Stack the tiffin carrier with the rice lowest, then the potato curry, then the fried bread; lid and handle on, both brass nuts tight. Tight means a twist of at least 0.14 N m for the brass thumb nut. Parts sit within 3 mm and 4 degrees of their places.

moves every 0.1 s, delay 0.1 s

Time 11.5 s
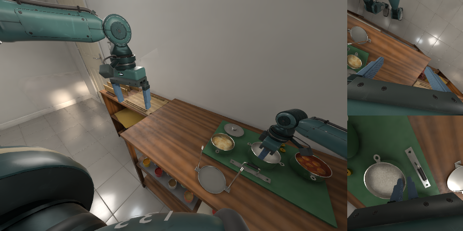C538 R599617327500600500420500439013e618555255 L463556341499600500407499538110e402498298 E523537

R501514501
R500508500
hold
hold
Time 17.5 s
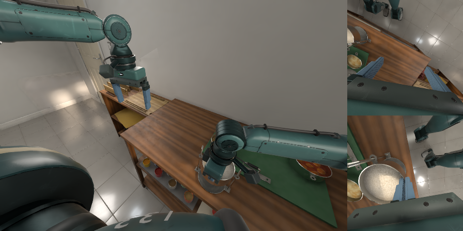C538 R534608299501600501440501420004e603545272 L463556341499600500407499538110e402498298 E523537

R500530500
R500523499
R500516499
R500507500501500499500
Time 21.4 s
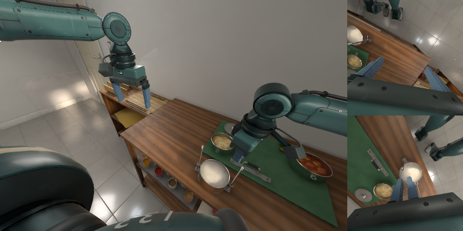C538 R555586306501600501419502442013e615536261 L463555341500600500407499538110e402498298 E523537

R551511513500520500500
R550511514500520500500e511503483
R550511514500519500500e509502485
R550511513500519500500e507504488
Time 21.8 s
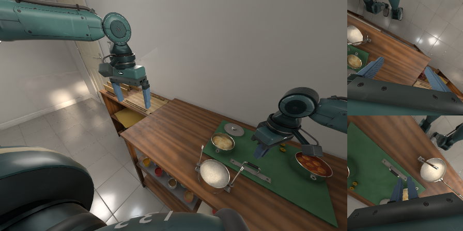C538 R578591312501600501405501469013e622539251 L463555341500600500407499538110e402498298 E523537

R550511513500520500500e505506491
R550510514501520499500e503504494
R550510513500520499500e502503497
R550509513500520500500
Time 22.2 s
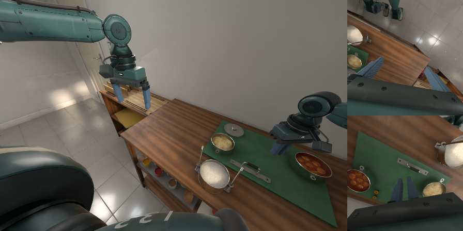C538 R600596318500600500400500499013e624541247 L463556341500600500407499538110e402498298 E523537

R550510514500519500500
R549512514501519499500
R547515514501520499500
R544519512500519500500
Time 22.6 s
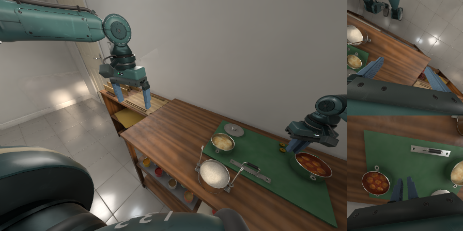C538 R622601324500600500404500529013e623544249 L463556341499600500407499538110e402498298 E523537

R537522511500517500500
R528522509500515499500
R518518506501511499500
R510512504501507499500
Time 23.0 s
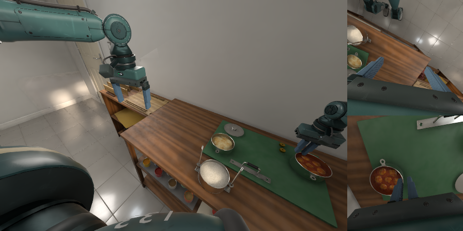C538 R639610329499600499416500554013e617548258 L463556341499600500407499538110e402498298 E523537

R504505502
hold
hold
R500500501
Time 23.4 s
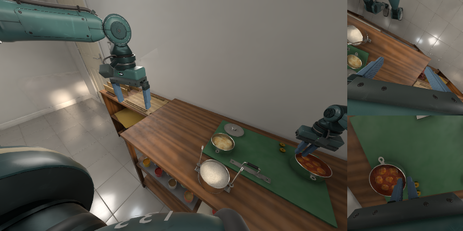C538 R642613330500600500419500559013e615550260 L463556341500600500407499538110e402498298 E523537

hold
hold
hold
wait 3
R503508502500501500500
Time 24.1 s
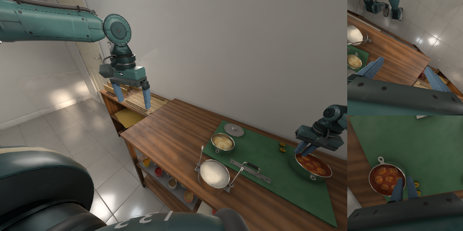C538 R642613330500600500419500559013e615550260 L463556341499600500407499538110e402498298 E523537

R505515504
R504518504500501500500
R503517503
R501516501
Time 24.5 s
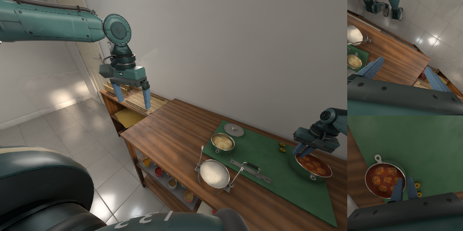C538 R643618331500600500420500560013e611553264 L463556341499600500407499538110e402498298 E523537

R500513500
R500508500
R500503500
hold
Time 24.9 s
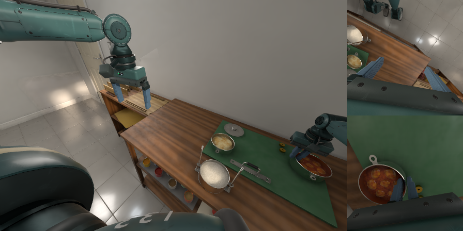C538 R644624331500600500420500560013e608556266 L463556341499600500407499538110e402498298 E523537

hold
R501500500500500500487
hold
hold
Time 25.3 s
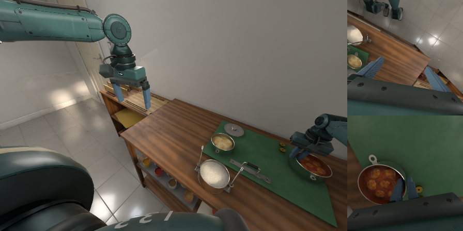C538 R644624331500600500420500560011e608556266 L463556341499600500407499538110e402498298 E523537

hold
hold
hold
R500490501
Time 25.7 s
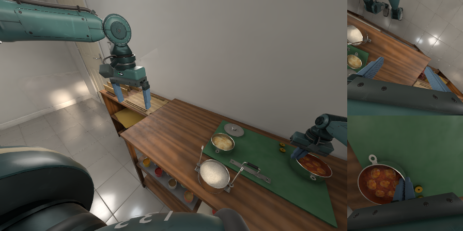C538 R644624331500600500420500560004e608556266 L463556341499600500407499538110e402498298 E523537

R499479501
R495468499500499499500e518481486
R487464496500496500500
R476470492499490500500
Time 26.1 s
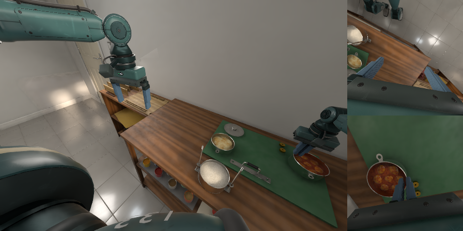C538 R642614331500600501419500559007e612551263 L463556341500600500407499538110e402498298 E523537

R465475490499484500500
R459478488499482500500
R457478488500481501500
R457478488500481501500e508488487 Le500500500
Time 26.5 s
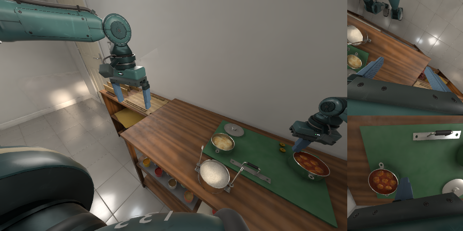C538 R626602327501600501408500538000e621545252 L463556341500600500407499538110e402498298 E523537

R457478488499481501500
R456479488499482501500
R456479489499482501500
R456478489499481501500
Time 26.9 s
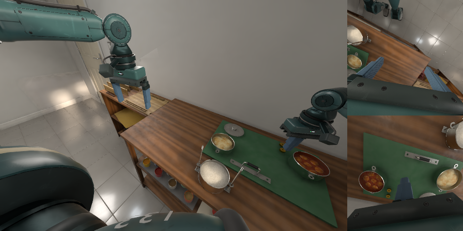C538 R608593321500600501401500511000e624541248 L463556341500600500407499538110e402498298 E523537

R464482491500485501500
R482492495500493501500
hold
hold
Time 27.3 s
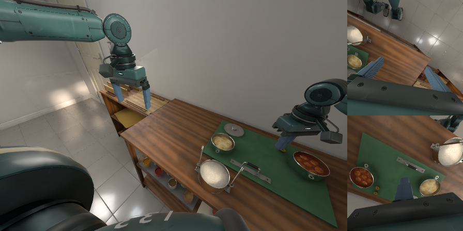C538 R596587318500600501400500494000e624538248 L463556341500600500407499538110e402498299 E523537

R506504502500503500514
R513508505500506500513
R521513508500509500500
R527516510500511500500
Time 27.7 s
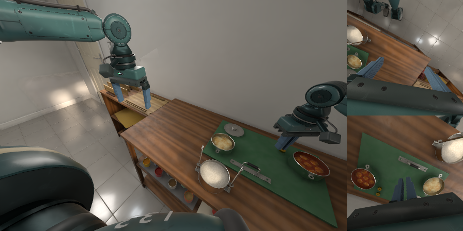C538 R600589319500600500400500500013e624539248 L463556341500600500407499538110e402498299 E523537

R532520511500513499500
R536522513500515499500
R538523513500516500500
R538522514500516500500
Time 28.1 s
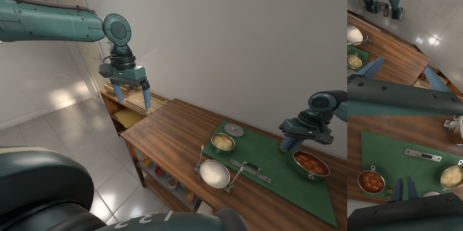C538 R614598325500600500402500521013e623543250 L463556341500600500407499538110e402498298 E523537

R537522514500516499500
R535521513501516499500
R531519512501514499500
R527515510500511499500
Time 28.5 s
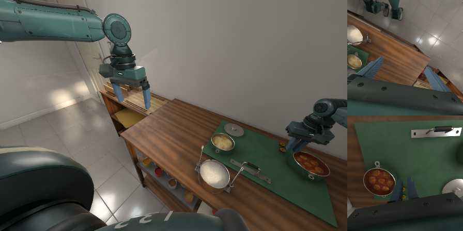C538 R630608331499600500410500544013e619547256 L463556341500600500407499538110e402498298 E523537

R520511508500508499500
R513507505501506499500
R506504503
R502501501500501500500
